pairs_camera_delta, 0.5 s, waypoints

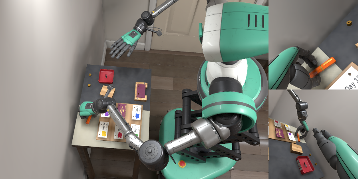R -43 -174 1464, -33 77 55, -56 31 -77, 30, tips 56 103 74, 27 143 97, 4 153 102, -17 145 98, -40 123 85. L -222 125 1407, -4 54 84, 95 27 -13, 31, tips 15 -24 124, 24 -70 126, 6 -70 125, -10 -40 66, -22 -39 59. Base. Camera 1988, 4 -52 -85

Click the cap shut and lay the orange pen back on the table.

R: position x=+0 y=+0 z=+0 grip=+1 thumb thumb_x=+0 thumb_y=+0 thumb_z=+1 index index_x=+0 index_y=+0 index_z=+0 middle middle_x=+0 middle_y=-1 middle_z=+1 ring ring_x=+0 ring_y=+0 ring_z=+0 little little_x=-1 little_y=+0 little_z=+0 | L: position x=+13 y=-12 z=-37 grip=-1 thumb thumb_x=+0 thumb_y=+0 thumb_z=+0 index index_x=+0 index_y=+0 index_z=+0 middle middle_x=+0 middle_y=+0 middle_z=+0 ring ring_x=+0 ring_y=+0 ring_z=+0 little little_x=+0 little_y=+0 little_z=+0 | base forward=+0 left=+0 turn_left=+0.0
